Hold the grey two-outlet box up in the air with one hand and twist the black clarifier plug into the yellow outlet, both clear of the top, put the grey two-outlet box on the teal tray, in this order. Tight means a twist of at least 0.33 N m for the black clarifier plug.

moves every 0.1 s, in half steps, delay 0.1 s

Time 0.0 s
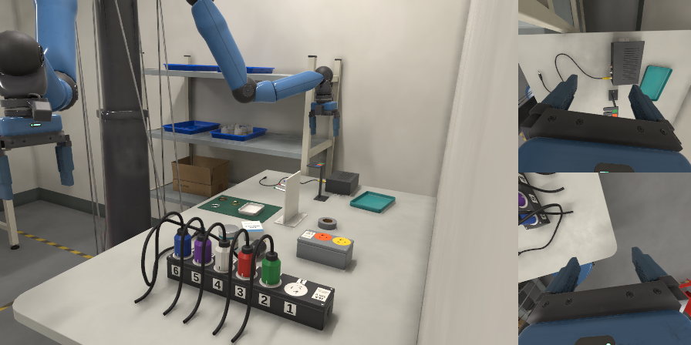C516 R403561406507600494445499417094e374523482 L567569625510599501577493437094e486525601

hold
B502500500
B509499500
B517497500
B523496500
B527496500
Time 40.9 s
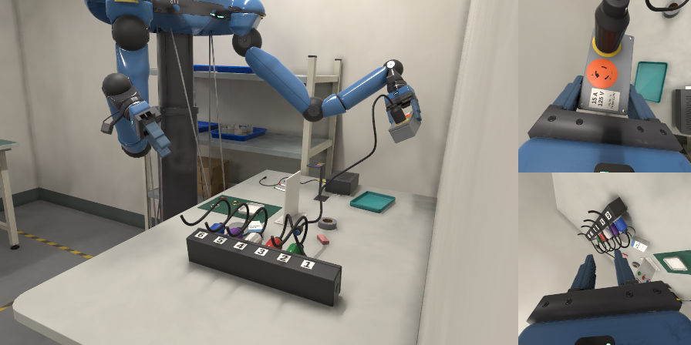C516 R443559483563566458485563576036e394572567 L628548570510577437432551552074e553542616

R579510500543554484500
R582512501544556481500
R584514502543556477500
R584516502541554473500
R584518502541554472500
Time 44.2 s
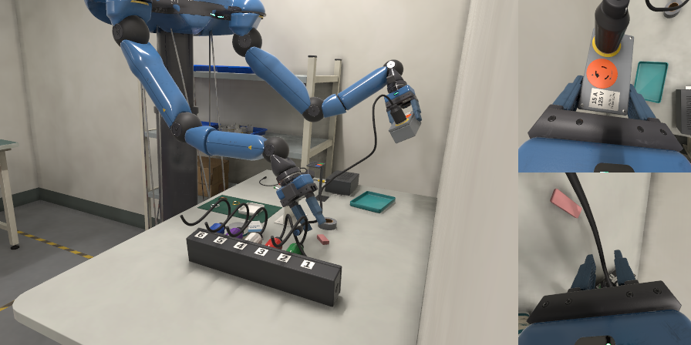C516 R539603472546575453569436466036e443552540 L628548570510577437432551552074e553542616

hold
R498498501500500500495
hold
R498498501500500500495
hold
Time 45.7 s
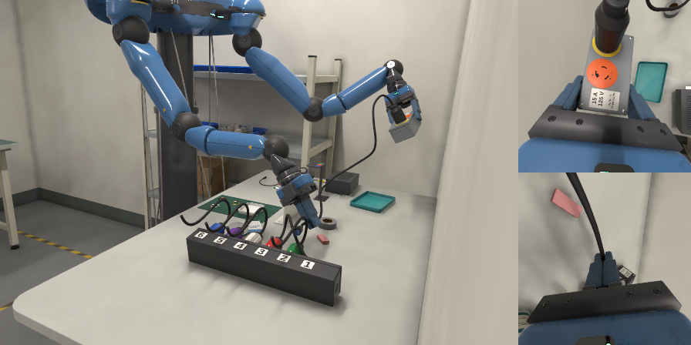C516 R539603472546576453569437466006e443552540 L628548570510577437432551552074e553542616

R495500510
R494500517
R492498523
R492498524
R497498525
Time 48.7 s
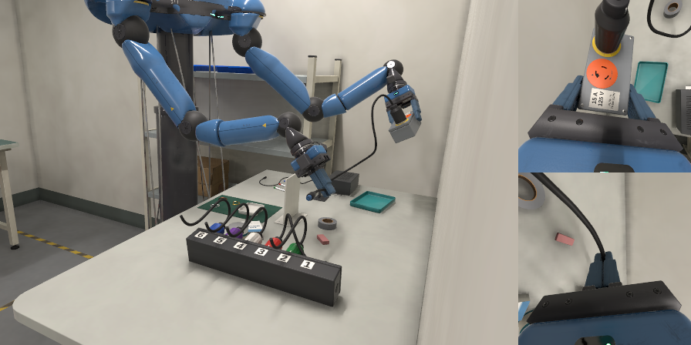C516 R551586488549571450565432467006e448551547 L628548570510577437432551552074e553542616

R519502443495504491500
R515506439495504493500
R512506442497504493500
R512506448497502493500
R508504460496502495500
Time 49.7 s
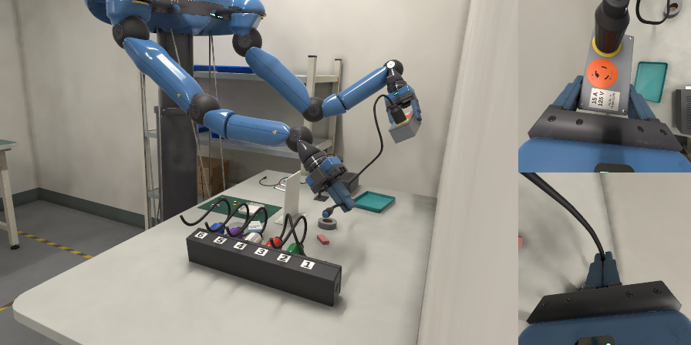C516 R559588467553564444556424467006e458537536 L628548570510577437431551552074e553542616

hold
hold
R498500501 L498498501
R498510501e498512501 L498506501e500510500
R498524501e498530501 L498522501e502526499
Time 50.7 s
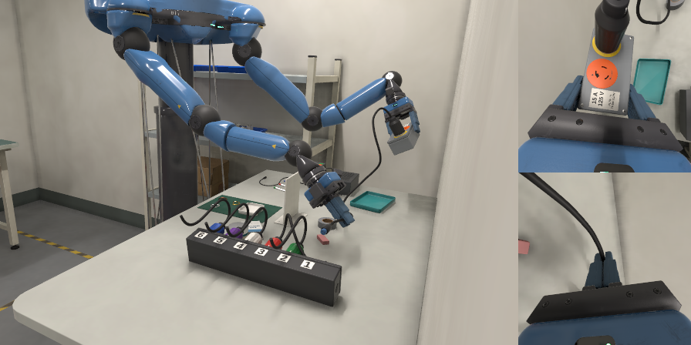C516 R559599467553564444556424467006e458546536 L628559570510577437432551552074e553552617

R498532501e498544501 L496530501e502538499
R498518501e497538503 L498516501e504528500
hold
hold
hold
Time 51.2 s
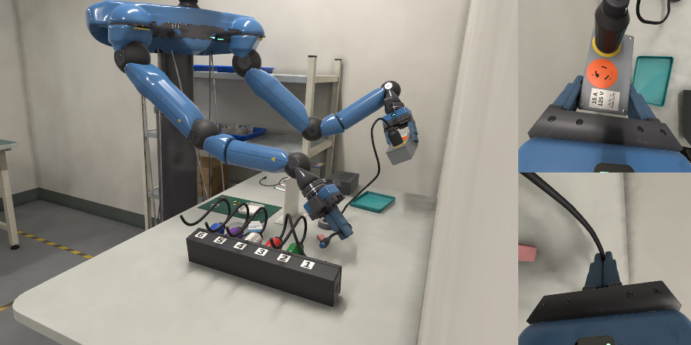C516 R559607466553564444556424467006e458556536 L628566570510577437431551552074e553561616

hold
hold
L498498501
L496502501499500503500
L493510503500500506500
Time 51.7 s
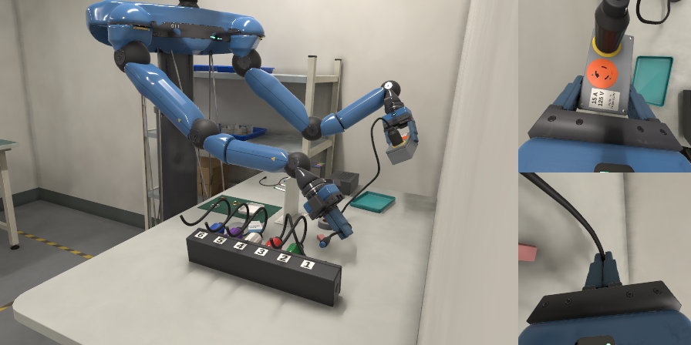C516 R559606467553564444556424467006e458556536 L628566570510577437431551552074e553561616

L486524508501500513500
L478542510503502518500
L475556512504502522500
L473562513504502522500
L473562513502502521500
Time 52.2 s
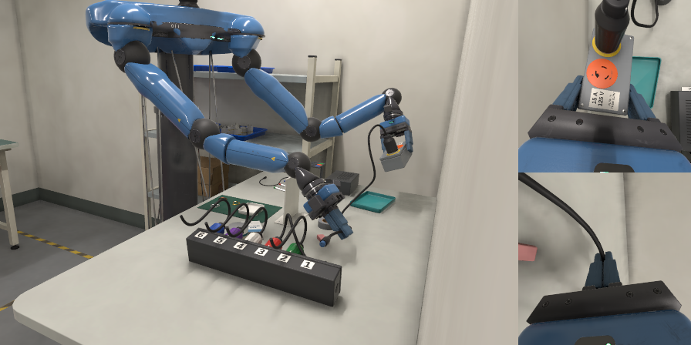C516 R559606467553564444556424467006e458556536 L624576572499580440426540554074e552562617

L473562513501502519500
L471564513503502518500
L471564513503502518500
L475560512503502518500
L475560512505500519500
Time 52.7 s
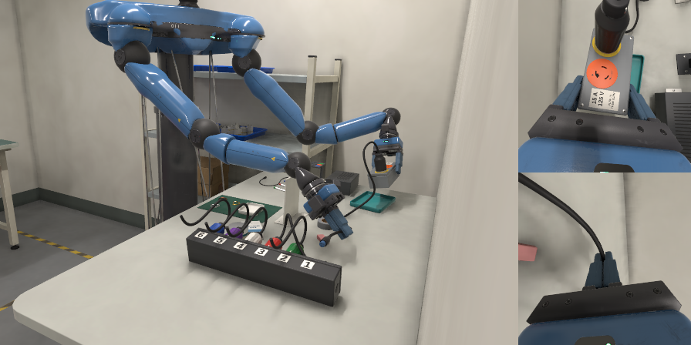C516 R559606467553564444556424467006e458556536 L616595575483580442421524557074e549566618

L478556510506500521500
L484550508506502526500
L491538505506500521500
L494528502506500515500
L496520501504500509500
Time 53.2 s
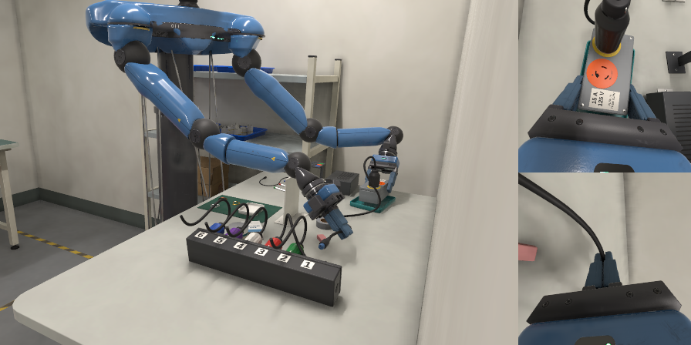C516 R559606467553564444556424467006e458556536 L611611577466578447419504558074e552562618

L498514501
L498508501
L498504501
L501504502
hold
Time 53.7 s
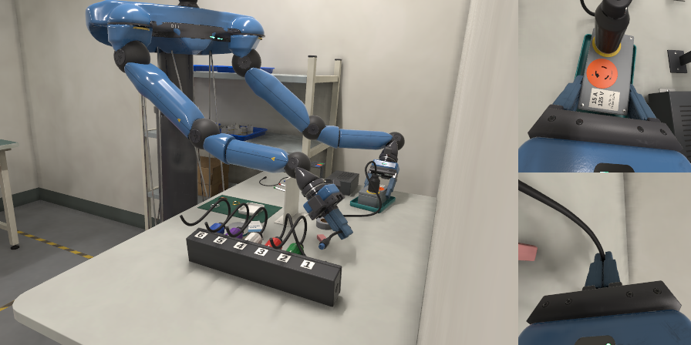C516 R559606467553564444556424467006e458556536 L611615577463577448419500558074e554560618

R500500500
hold
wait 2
R500500500500500500528
hold
hold
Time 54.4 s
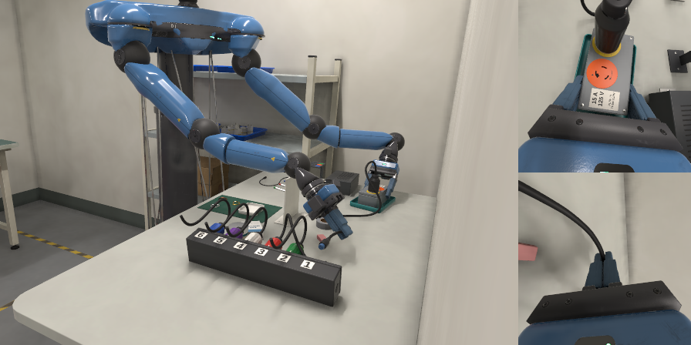C516 R559607467553564444556424467006e458556536 L611615577462576447419500558074e554559618

hold
hold
hold
hold
hold
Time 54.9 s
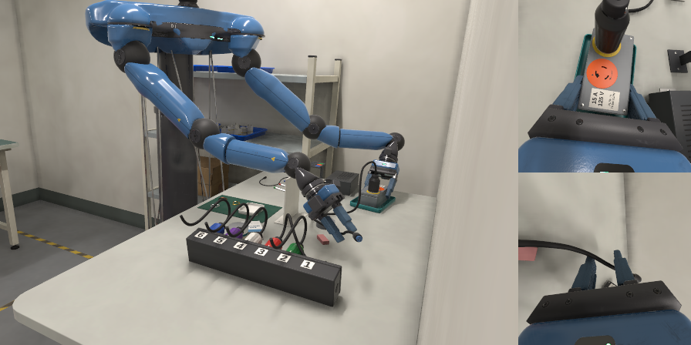C516 R559607467553564444556424467034e458556536 L611615577462576447419500558074e554560618

hold
hold
hold
hold
R499498503
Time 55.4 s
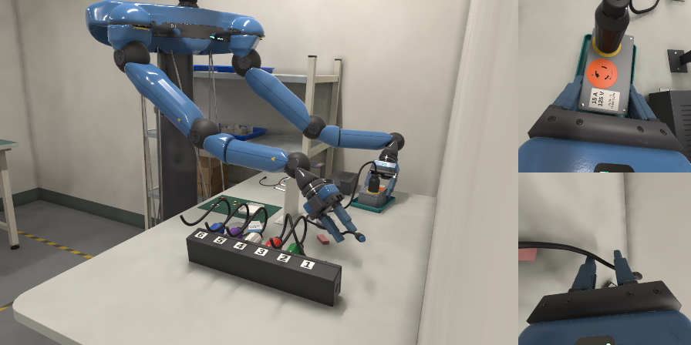C516 R559607467553564444556424467034e458556536 L611615578462576447419501559074e554560618

R499496503
R496488506
R489476511
R483464517 L498504501504500499513
R478456521
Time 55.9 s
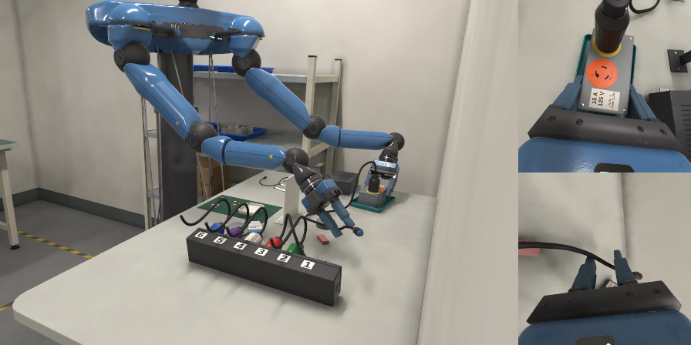C516 R557603469553564444556424467034e456559537 L611615578462576447419501559074e554560618

R476450522
R472444517
R469438510 L500502500
R464432501
R457426495
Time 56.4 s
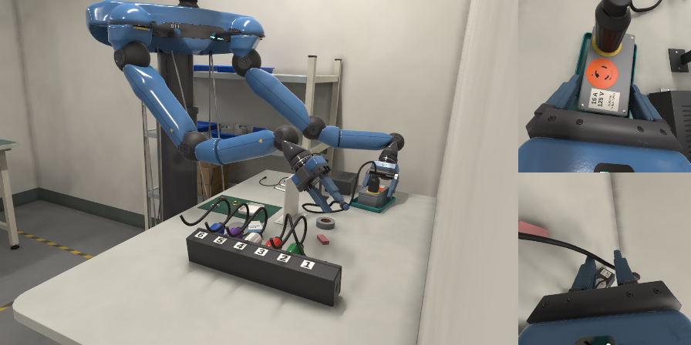C516 R549587473553564445556424467034e449567541 L611615578463577448419500558087e554560618

R454424492
R448428492500502500520 L500498500
R439436498499502498500 L500496500
R426448503497504497500 L501486502499500498500
R411462508497506497500 L502472506500500496500
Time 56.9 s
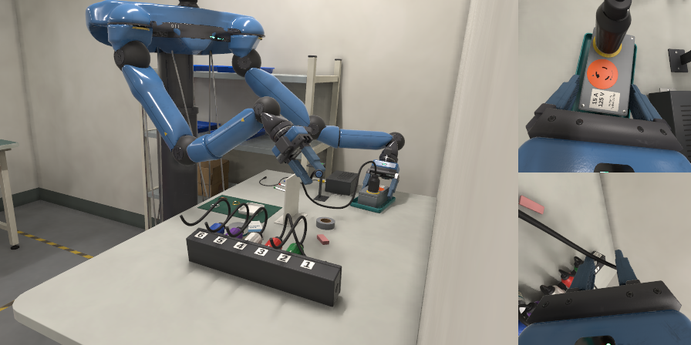C516 R534568472554563444555423467045e444570540 L611615577463577448419500559087e554560617

R399472511498508494500 L505458507499500492500
R394480513498508494500 L507446508495500487500
R392490514498508494500 L507444508492502479500
R394502513498508494500 L507448506490502469500
R395514512496508495500 L503448503488500462500
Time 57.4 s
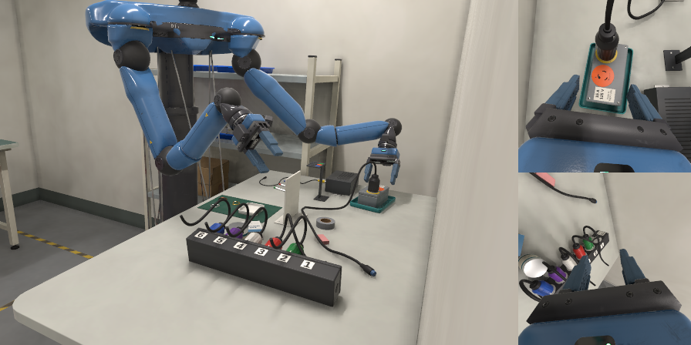C516 R506562476553558439548420466054e428581546 L613602580474580446420514559087e550564619

R400524513496508495500 L501444502486500458500
R402534512498508494500 L498438501486502458500
R404544511498508494500 L496432501488502462500
R406550511498508494500 L495430504490502468500
R412554510498506494500 L495434504489500472500
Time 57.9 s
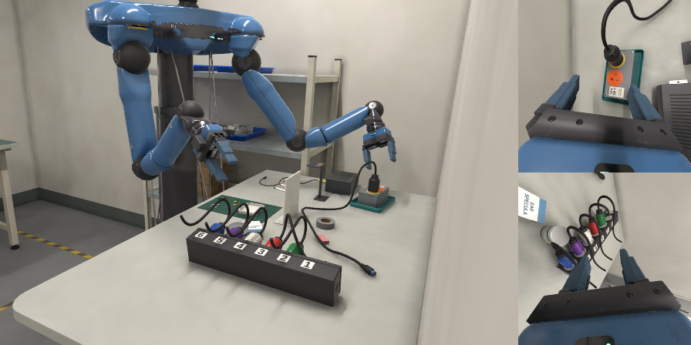C516 R478571480552554434541416465054e405590559 L613585580504577436433549556087e539574622

R428558508499504496500 L497448503492500479500
R451562506497504497500 L498470501496500489500
R476566499 L500486500498500494500
R493568494500502500500
R502564495
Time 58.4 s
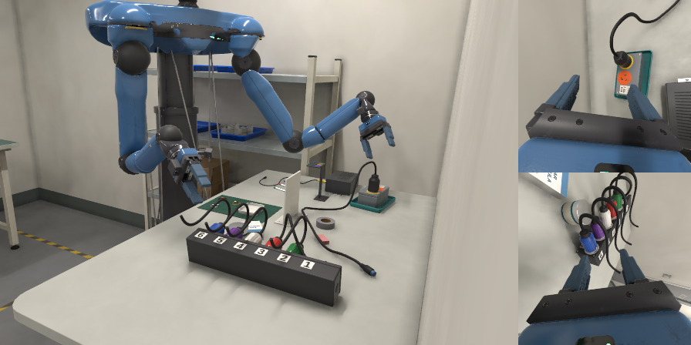C516 R464588481551551431538414465054e387591577 L612575581515572433441561553087e537576623

R503554497
R503536497
R502518499
R500508500
hold
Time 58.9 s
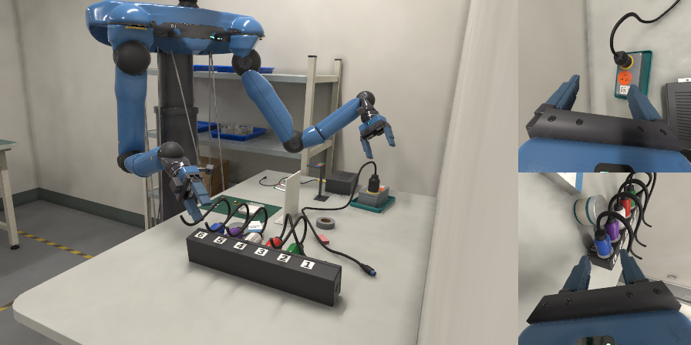C516 R465599480551551431537414465054e385590580 L612575581515572433441561553087e537576623

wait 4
L500500500
hold
hold
R503504497500500500497
R509510490499500498500
R516518481499498496500
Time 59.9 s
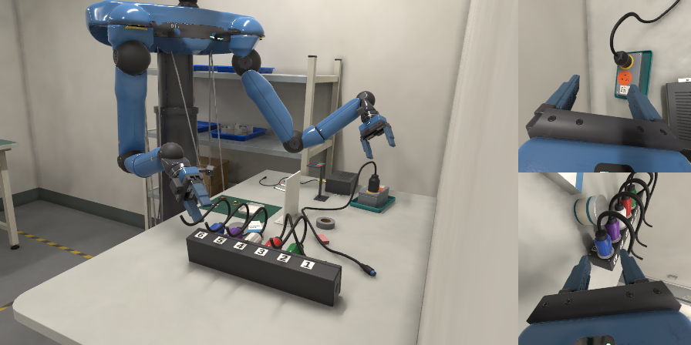C516 R465600479551551431537414465053e385590579 L612575581515572433441561553087e537576623

R522524472
R524524467499500498500
R524524467499500498500
R523524470
R522520472
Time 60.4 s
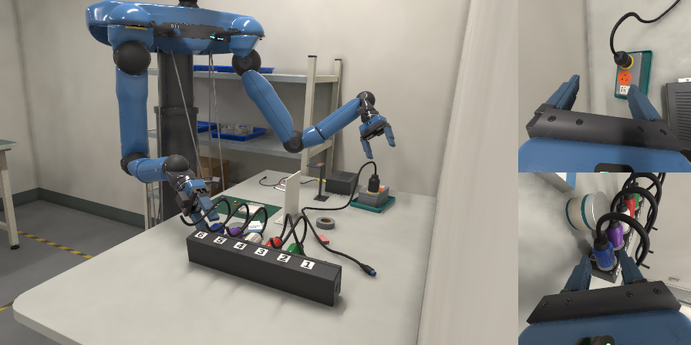C516 R472607471553549431536413466051e390591574 L612575581515573433441561553087e537576623

R517516478
R513512484
R508506488
R504502494
hold
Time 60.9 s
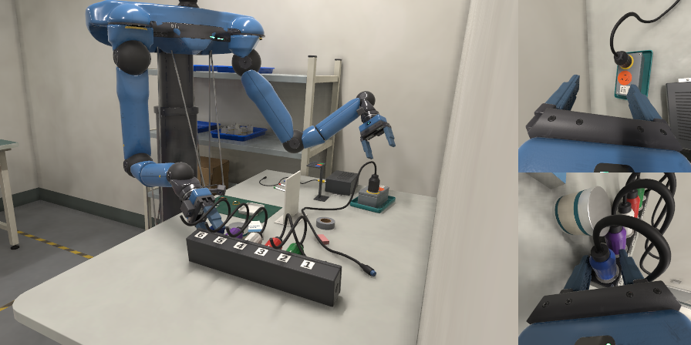C516 R476610466553549431536413466051e395591569 L612575581515573433441561553087e537576623

R500500500
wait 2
R500500500499500498460
R500500500499500498460
R498500501500500500460
hold
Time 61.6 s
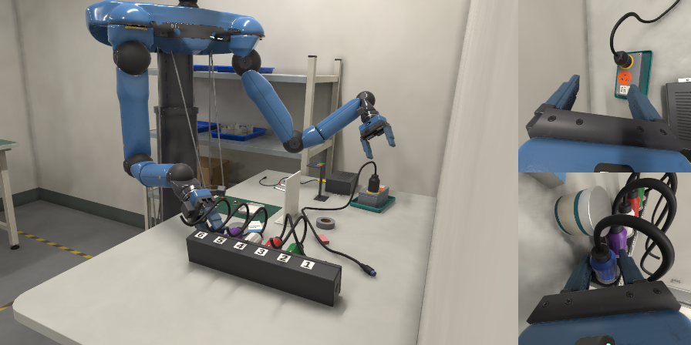C516 R476610466553548431535413466045e395591569 L612575581515572433441561553087e537576623

R500498500500500500460
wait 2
R498498501502500499500
R497496499506500498500
R497492497511500496500
R496490495514500492500
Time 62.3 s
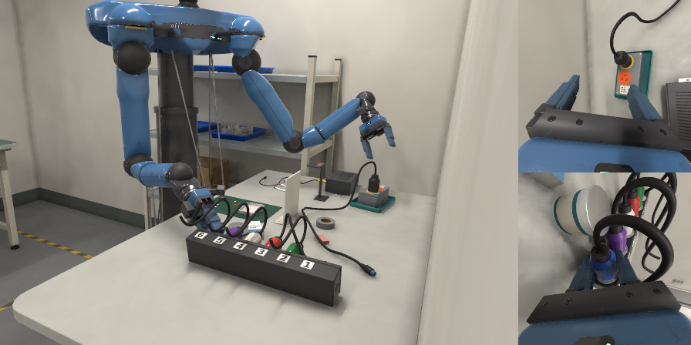C516 R476610466554550432534413464040e395591568 L612575581515573433441561553087e537576623

R495490493516500492500
R495488491516500492500
R495488491518500491500
R495488491518500491500
R495490491516500492500
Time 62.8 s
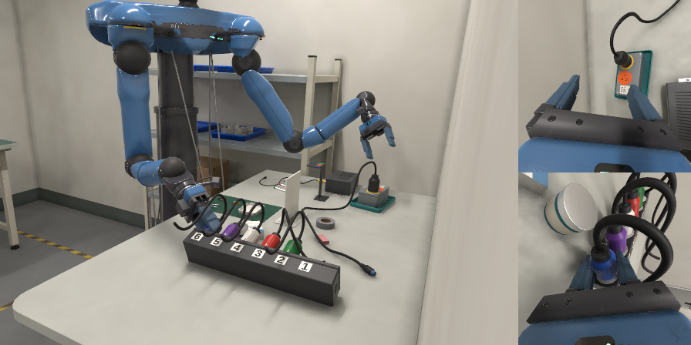C516 R475607464559555441528417451040e397591565 L612575581515572433441561553087e537576623

R495490491516500492500
R495490491516502492500
R495492493514502492500
R496494495509500495500
R497496497506500498500
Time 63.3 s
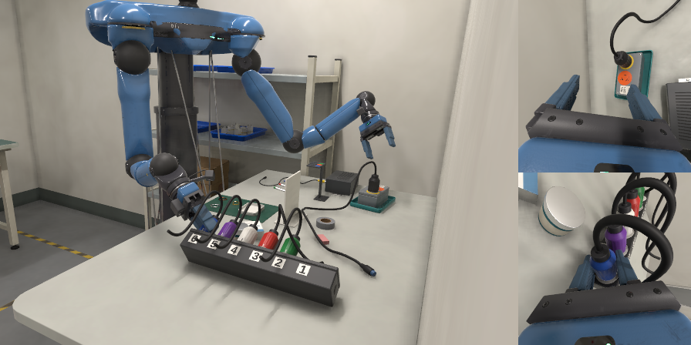C516 R473605461563559449522423439040e399590560 L612575581515573433441561553087e537576623

hold
hold
hold
R497496499504500499500
R496494495509500495500
R495490491516502492500
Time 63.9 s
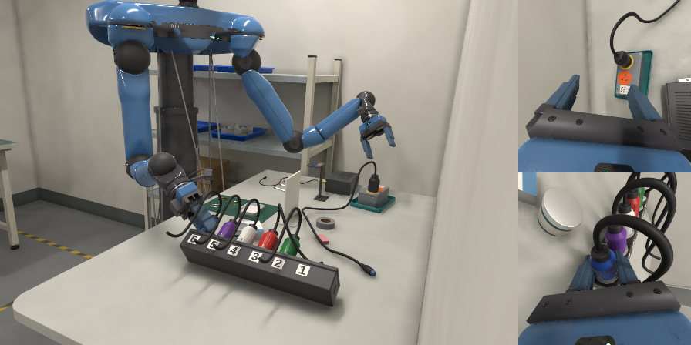C516 R473605461563559450521425438040e400590559 L612575581515573433441561553087e537576623

R491490488520502490500
R491490486522500490500
R490490485523500487500
R490490485523500487500
R490492485524500489500
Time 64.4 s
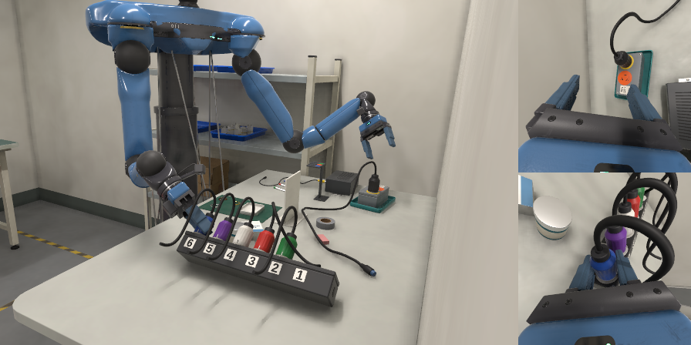C516 R471603458569561462514437424040e401589551 L612575581515573433441561553087e537576623

R490492485521500488500
R490494485521500488500
R492494484521500488500
R489494483521500488500
R489496483521500488500
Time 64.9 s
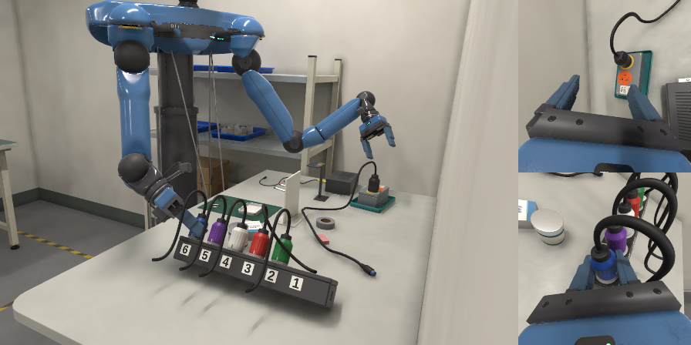C516 R469602453577560476507455411040e402586542 L612575581515573433441561553087e537576623

R489496483522500490500 L501500502
R492498484521500488500
R492498484521500488500
R490500485521500488500
R490500485519500488500
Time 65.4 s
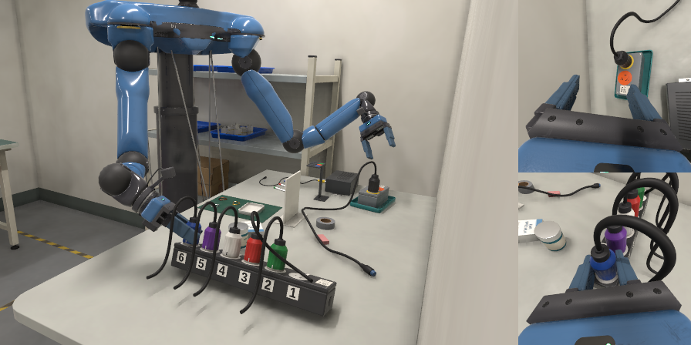C516 R466602448584554489503477403040e402583532 L612575581515573433441561553087e537576623

R493500488514500492500
R494500490510500494500
R495498491510502494500
R495498493509502495500
R495498493506500493500
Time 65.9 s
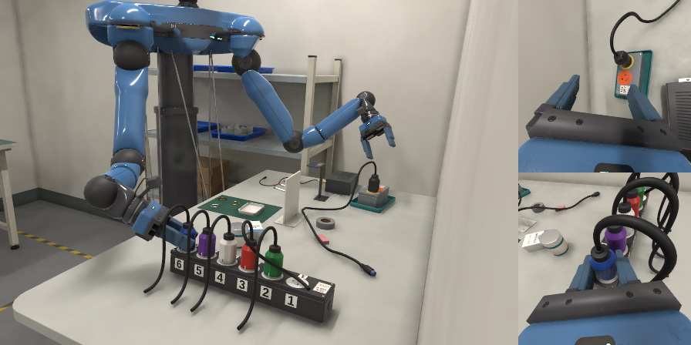C516 R465603445588548498501493400040e401579525 L612575581515573433441561553087e537576623

R495498493507500495500
R496498495505500496500
hold
hold
R498496501500502500500
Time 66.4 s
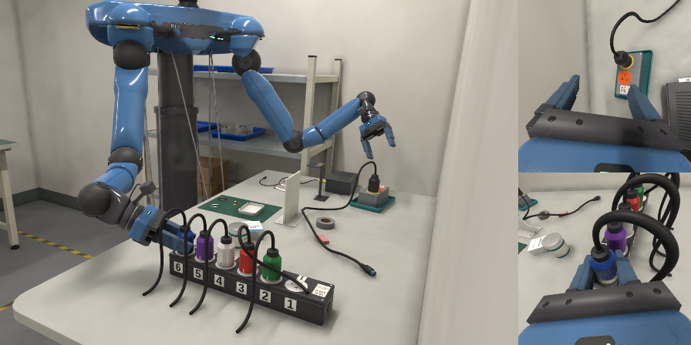C516 R464604443590544501502500400040e400577522 L612575581515573433441561553087e537576623

hold
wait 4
R498498501499500498512
hold
hold
hold
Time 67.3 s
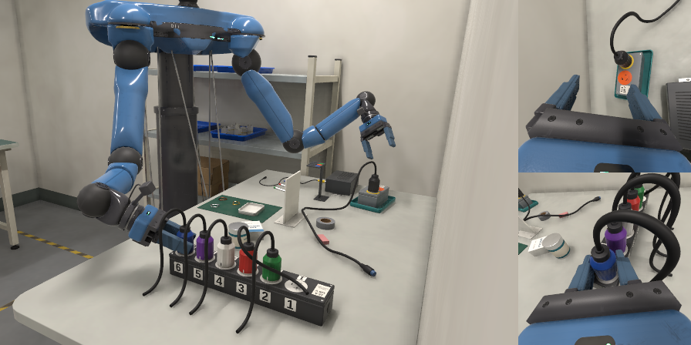C516 R464604443590544501501500400048e400577522 L612575581515573433441561553087e537576623

hold
R500502500
hold
hold
hold
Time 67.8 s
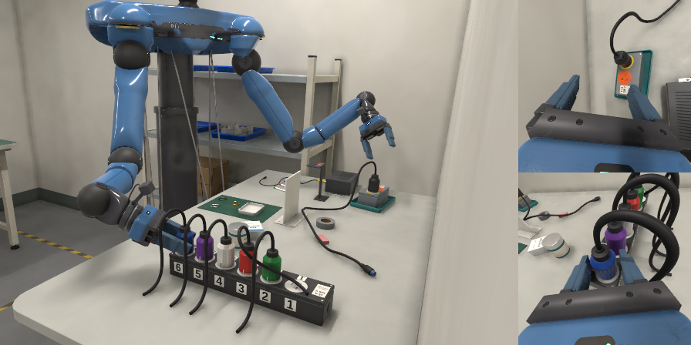C516 R464604443590544501501500400052e400577522 L612575581515572433441561553087e537576623

hold
L500498500
R498498501
R492496501
R480490499
R470484499
R460480501
R453476501
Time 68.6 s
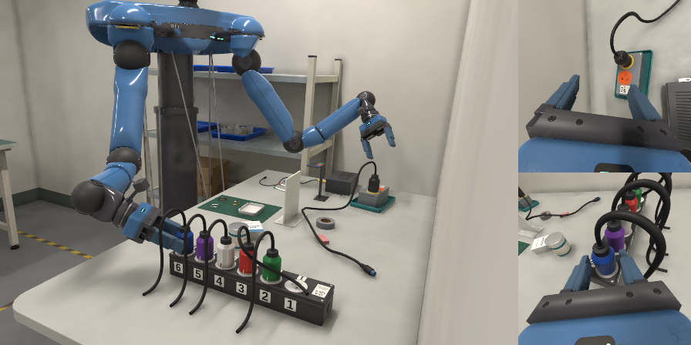C516 R460602443590544501501500400052e399578522 L612575581515572433441561553087e537576623

R453472501499502503500
R458468501498506507500
R462458502497514514500
R468448501495520519500
R473440502492524524500
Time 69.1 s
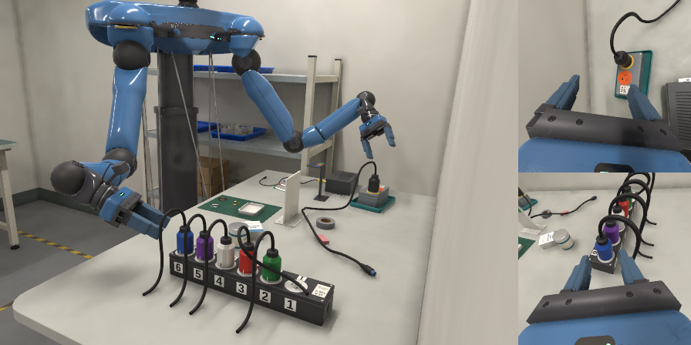C516 R447593443587549495495498400052e395579525 L612575581515573433441561553087e537576623

R477438502492526529500
R477440502494526528500
R479444502495524526500
R484458502495518519500
R490474502496512512500
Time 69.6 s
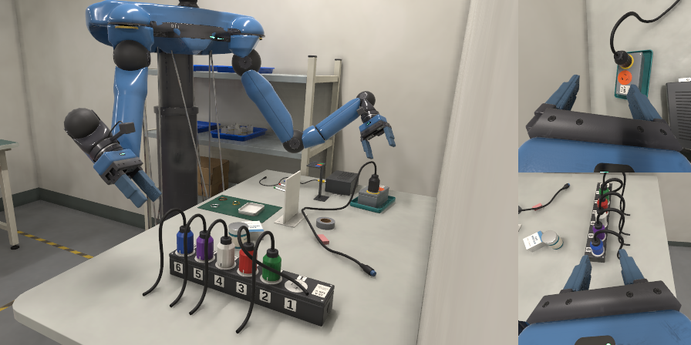C516 R440577444568568472473487405052e397581527 L612575581515572433441561553087e537576623

R496488501
hold
R499498498
hold
hold
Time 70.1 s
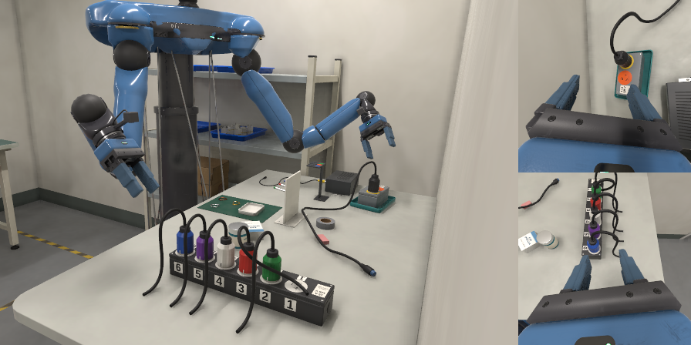C516 R439573444562571467469484406052e397580526 L612575581515572433441561553087e537576623

hold
hold
R502500499
hold
R500500500
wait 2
R509492496495494504474
R522484490490486508500
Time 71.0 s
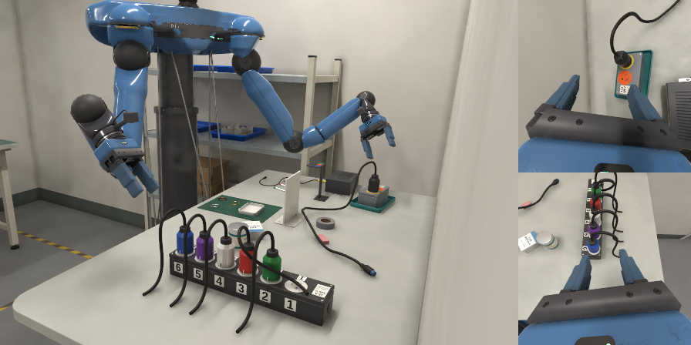C516 R439573444563571467469484406052e397580526 L612575581515572433441561553087e537576623

R540472480482476513500
R556464472475468518500
R564462467470462522500
R566466466469458525500
R567474468471458524500
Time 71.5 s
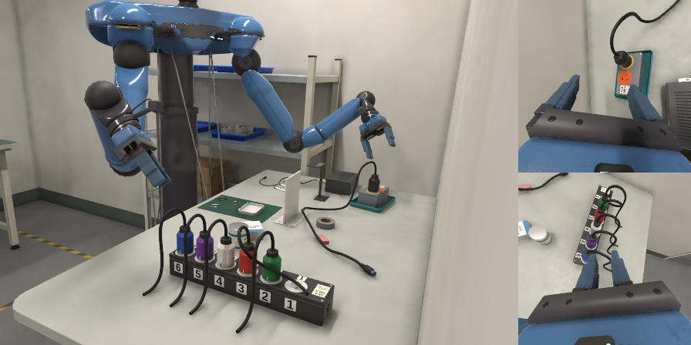C516 R451565438560574469497463407026e404573516 L612575581515573433441561553087e537576623

R566484466470458522500
R566496466469458520500
R566506466470458522500
R566516466470456522500
R566524466472456522500
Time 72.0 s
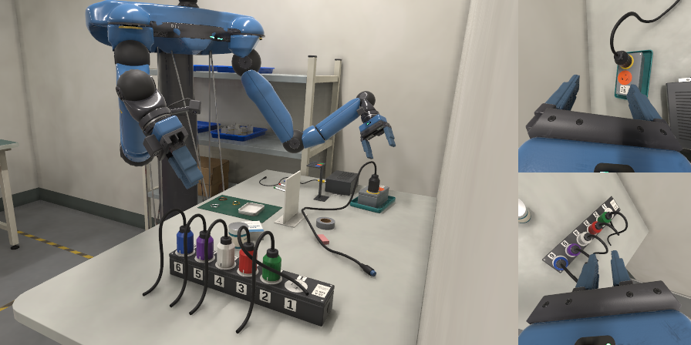C516 R470563428555578471543444429026e416562507 L612575581515573433441561553087e537576623

R561530468475462518500
R554534473480468514500
R541534478486480509500
R530532484493490505500
R523532487
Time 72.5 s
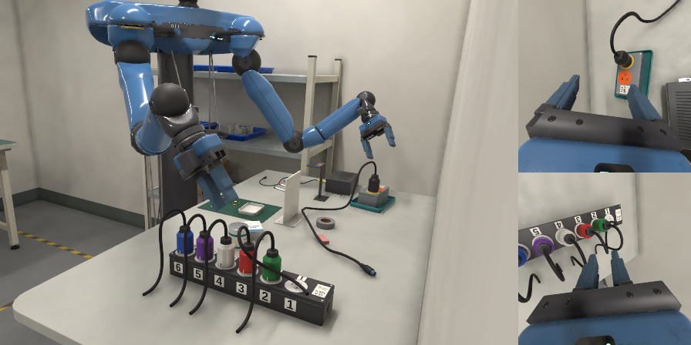C516 R486571420552581473571442461026e425554503 L612575581515573433441561553087e537576623

R519532488
R518530491
R518528491
R512520493
R507512495
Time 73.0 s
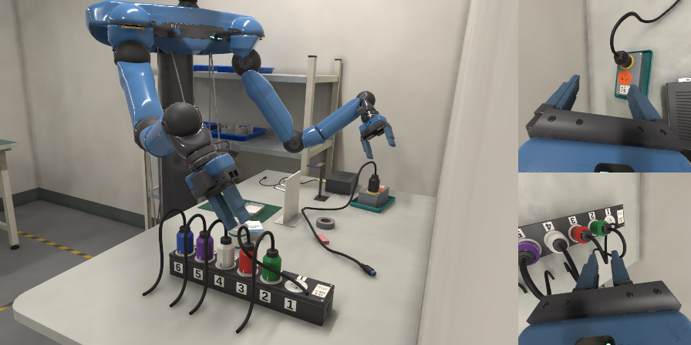C516 R492580417552581473572442462026e427551502 L612575581515573433441561553087e537576623

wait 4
R500500500
hold
hold
R500500500500500500474
hold
hold
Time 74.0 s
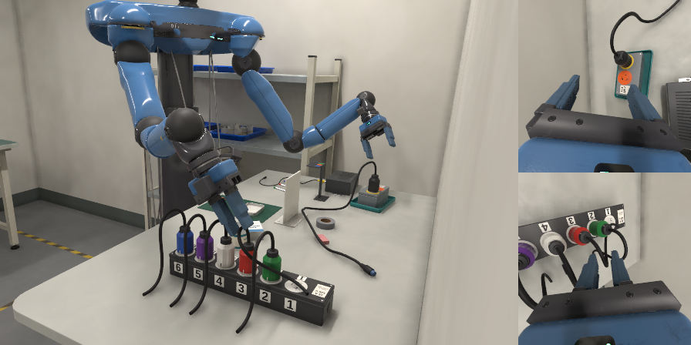C516 R493582416552581473572442462026e428551502 L612575581515572433441561553087e537576623

hold
hold
hold
hold
hold
hold
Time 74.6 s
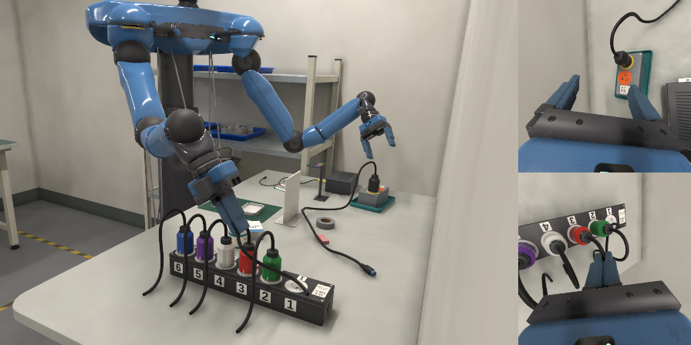C516 R493582416552581473572442462006e428551502 L612575581515573433441561553087e537576623

hold
R500496500499500498500
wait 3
R501494502496502501500
R501494504491506504500
R502492506487508505500
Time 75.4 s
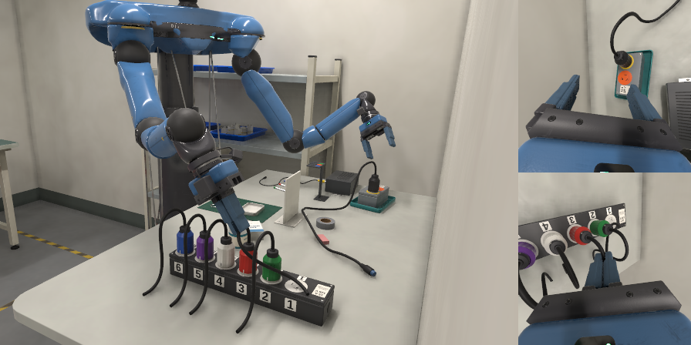C516 R493582416550581471573442463006e428551502 L612575581515573433441561553087e537576623

R503490507482510509500
R504490511479512512500
R505492513479514512500
R505492513479514512500
R507492512477512513500
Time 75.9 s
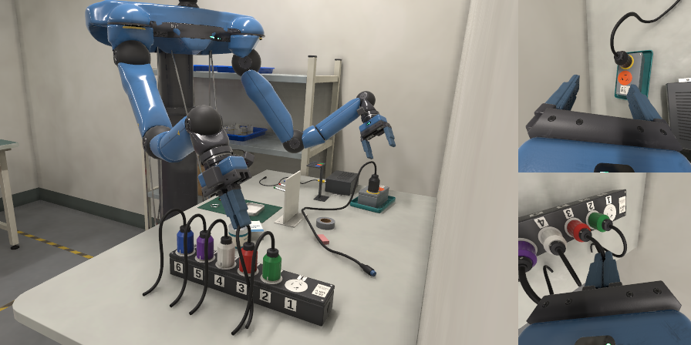C516 R494580418538579452575444465006e431558510 L612575581515573433441561553087e537576623

R507494512478512515500
R508496514480514516500
R509496514480514516500
R509498512485510510500
R507498506493504505500
